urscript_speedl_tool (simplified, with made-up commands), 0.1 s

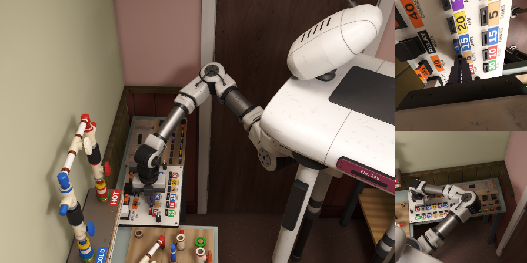R -152 1125 898, 0 100 0, 100 0 -2, 4. Base. Camera 1156, 1 66 75, 100 -1 0

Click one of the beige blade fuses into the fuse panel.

speedl(in_tool([0.002, 0.001, -0.010, 0.00, 0.00, 0.00]), a=5)
rq_move(211)
set_base([0.000, 0.000, 0.00])
